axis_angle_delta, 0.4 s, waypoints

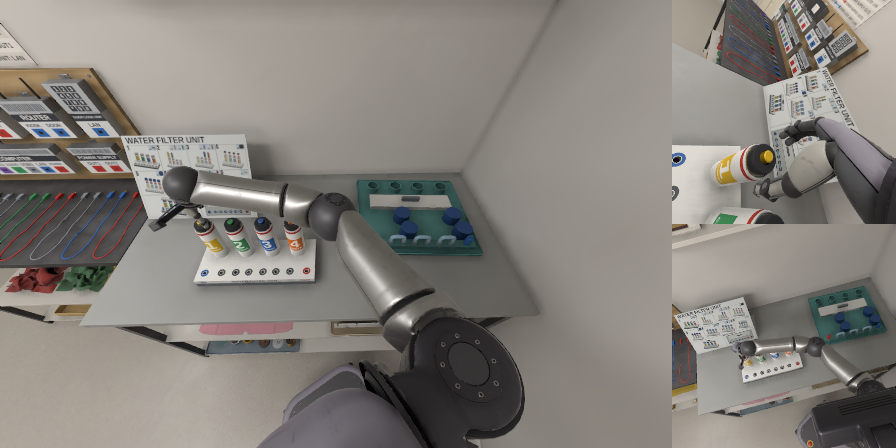R 643 81 209, 3 -1 -100, 96 27 3, 63, tips 12 2 105, 20 77 105, 5 77 106, -8 34 55. Base. Head -31 52. Camera 116 -39 676, 53 -32 -78, -51 -86 0

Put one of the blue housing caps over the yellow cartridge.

position: -4.2 -14.4 1.6; rotation: 0.01 0.04 -1.00 14.5; gripper: 6.7; thumb: 0.0 -0.3 0.0; index: 0.0 0.2 0.0; middle: 0.0 0.2 0.0; ring: 0.0 0.0 0.0
base: 0.0 0.0 0.0
